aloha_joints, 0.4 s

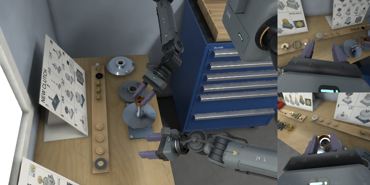R joints 54 33 -114 114 29 -50 -121, 416 23 159, 67 48 -56, 58 -81 -1, 42. L joints 58 84 -111 128 17 -23 -115, 423 286 214, 75 -33 -57, -41 -91 0, 60. Torso joints 649. Base. Camera 526 782 1073, -9 -65 -75, -99 10 3
[1.012, 1.473, -1.936, 2.241, 0.288, -0.404, -1.999, 0.64, 0.936, 0.583, -1.989, 1.996, 0.503, -0.870, -2.117, 0.45, 0.649, 0.000, 0.000, 0.000]

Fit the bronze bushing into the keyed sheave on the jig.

[1.013, 1.474, -1.936, 2.241, 0.288, -0.404, -1.999, 0.64, 0.925, 0.576, -1.997, 1.967, 0.508, -0.843, -2.118, 0.38, 0.649, 0.000, 0.000, 0.000]
